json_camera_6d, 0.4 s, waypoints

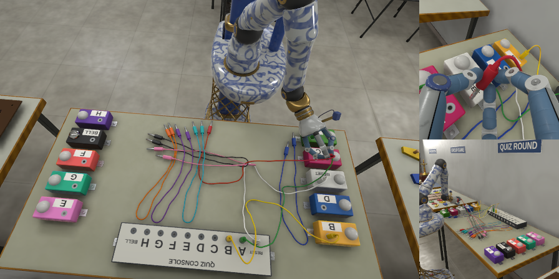R 402 55 779, 46 89 -1, -87 45 -21, 15, tips 0 -17 146, 12 9 145, -12 8 145. Base. Camera 844, 3 -49 -87
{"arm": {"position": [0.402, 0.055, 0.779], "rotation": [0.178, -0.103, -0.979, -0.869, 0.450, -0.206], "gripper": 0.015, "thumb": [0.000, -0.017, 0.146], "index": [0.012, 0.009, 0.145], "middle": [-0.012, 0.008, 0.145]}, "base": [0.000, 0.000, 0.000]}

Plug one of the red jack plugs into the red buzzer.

{"arm": {"position": [0.414, 0.038, 0.818], "rotation": [0.136, -0.366, -0.921, -0.803, 0.503, -0.319], "gripper": 0.000, "thumb": [0.000, 0.001, 0.138], "index": [-0.003, -0.005, 0.134], "middle": [0.005, -0.003, 0.133]}, "base": [0.000, 0.000, 0.000]}
